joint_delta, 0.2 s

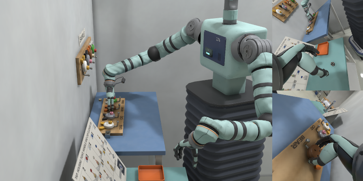R joints 33 48 -33 60 117 -75 -55, 492 -340 872, 0 0 -100, 37 93 0, 44, tips 13 9 104, 20 65 105, 5 66 105. L joints 9 38 9 93 107 -110 -31, 393 365 934, 0 1 -100, -37 93 1, 61, tips 13 -2 105, 20 -76 106, 6 -76 106. Torso joints 371. Base. Camera 919 1298 1639, -31 -88 -37, -94 33 -1

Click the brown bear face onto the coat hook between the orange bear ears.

R500505499509499500508485t501526495i498486498m501486497 L499500501500500500499499t500500500i500501500m500500500 B500500500
